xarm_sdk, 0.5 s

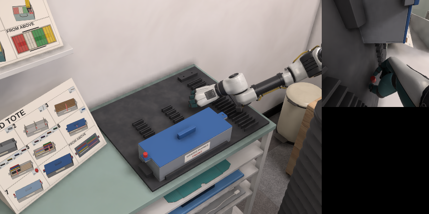R 388 -547 26, 28 -66 -70, 94 35 4, 14, tips 15 27 124, 15 67 125, 7 44 74, -10 40 66, -21 40 59. Base. Camera 839 608 1106, -19 -72 -67, -97 26 -1
arm.set_servo_cartesian([388.1, -547.1, 25.6, 176.4, 45.4, 108.0])
arm.set_gripper_position(121)
arm.move_thumb(14.7, 26.8, 124.1)
arm.move_index(15.2, 67.1, 124.8)
arm.move_middle(6.7, 43.9, 74.3)
arm.move_ring(-9.9, 39.9, 66.2)
arm.move_little(-21.0, 39.6, 59.0)
base.move(0.0, 0.0, 0.0)

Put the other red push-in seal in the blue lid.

arm.set_servo_cartesian([388.1, -547.1, 26.2, 176.3, 45.4, 108.0])
arm.set_gripper_position(65)
arm.move_thumb(14.7, 31.7, 124.1)
arm.move_index(15.2, 64.1, 124.8)
arm.move_middle(6.6, 43.8, 74.3)
arm.move_ring(-10.0, 40.0, 65.9)
arm.move_little(-20.7, 39.6, 59.0)
base.move(0.1, 0.0, 0.0)
